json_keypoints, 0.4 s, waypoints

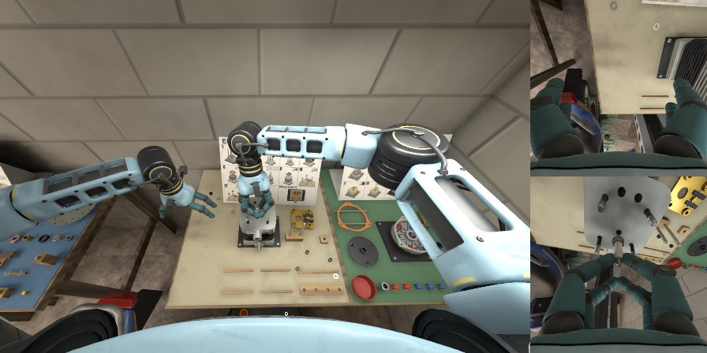R 374 23 1054, -33 -10 -94, 27 -96 1, 6, tips 19 -11 130, 19 12 131, -19 5 129, -19 -6 128. L 398 248 1004, -1 0 -100, 0 -100 0, 112, tips 19 77 124, 19 -77 124, -19 -77 124, -19 77 125. Base. Head 0 52. Camera 130 2 1525, 62 0 -79, 0 -100 0
{"right": {"points": [414.2, 34.9, 1166.4, 370.6, 35.6, 1053.8, 377.7, 10.1, 1054.0], "thumb": [18.5, -11.0, 130.2], "index": [18.6, 11.7, 130.6], "middle": [-18.6, 4.9, 128.5], "ring": [-18.6, -6.1, 128.3]}, "left": {"points": [398.7, 248.2, 1124.2, 397.4, 182.4, 1004.2, 397.9, 314.1, 1004.3], "thumb": [18.7, 77.1, 124.4], "index": [18.6, -76.8, 124.3], "middle": [-18.6, -77.1, 124.4], "ring": [-18.6, 77.1, 124.5]}, "base": [0.0, 0.0, 0.000], "head": [-0.001, 0.901]}

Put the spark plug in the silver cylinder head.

{"right": {"points": [413.8, 34.8, 1158.9, 371.9, 33.0, 1045.9, 377.3, 13.8, 1046.0], "thumb": [18.5, 1.0, 125.0], "index": [18.6, -8.3, 120.5], "middle": [-18.6, -7.9, 121.6], "ring": [-18.6, 7.6, 121.3]}, "left": {"points": [398.8, 247.9, 1124.3, 397.5, 182.3, 1004.2, 398.0, 314.0, 1004.5], "thumb": [18.6, 77.8, 123.8], "middle": [-18.6, -77.1, 124.2], "ring": [-18.6, 77.2, 124.4]}, "base": [0.1, 0.0, 0.000]}
